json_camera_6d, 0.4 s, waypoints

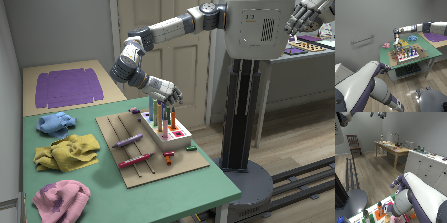R 17 -40 1108, 35 54 77, 89 7 -45, 33, tips 15 14 125, 15 80 126, 6 43 74, -10 40 66, -21 39 60. L 459 -298 1044, -13 70 71, 85 -29 45, 96, tips 15 12 123, 21 -106 124, 4 -106 125, -13 -107 122, -28 -104 102. Base. Camera 1456, 0 -89 -45
{"right": {"position": [0.017, -0.040, 1.108], "rotation": [0.303, -0.838, 0.454, 0.887, 0.075, -0.455], "gripper": 0.033, "thumb": [0.015, 0.014, 0.125], "index": [0.015, 0.080, 0.126], "middle": [0.006, 0.043, 0.074], "ring": [-0.010, 0.040, 0.066], "little": [-0.021, 0.039, 0.060]}, "left": {"position": [0.459, -0.298, 1.044], "rotation": [-0.516, -0.657, 0.549, 0.846, -0.291, 0.447], "gripper": 0.096, "thumb": [0.015, 0.012, 0.123], "index": [0.021, -0.106, 0.124], "middle": [0.004, -0.106, 0.125], "ring": [-0.013, -0.107, 0.122], "little": [-0.028, -0.104, 0.102]}, "base": [0.000, 0.000, 0.000]}

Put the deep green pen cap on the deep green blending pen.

{"right": {"position": [0.061, 0.030, 1.107], "rotation": [-0.004, -0.739, 0.674, 0.995, -0.072, -0.073], "gripper": 0.033, "thumb": [0.015, 0.013, 0.124], "index": [0.015, 0.080, 0.126], "middle": [0.006, 0.043, 0.075], "ring": [-0.010, 0.041, 0.066], "little": [-0.021, 0.040, 0.059]}, "left": {"position": [0.459, -0.298, 1.043], "rotation": [-0.516, -0.658, 0.549, 0.846, -0.290, 0.447], "gripper": 0.096, "thumb": [0.015, 0.012, 0.123], "index": [0.021, -0.106, 0.124], "middle": [0.004, -0.106, 0.125], "ring": [-0.013, -0.107, 0.122], "little": [-0.028, -0.104, 0.102]}, "base": [0.000, 0.000, 0.000]}
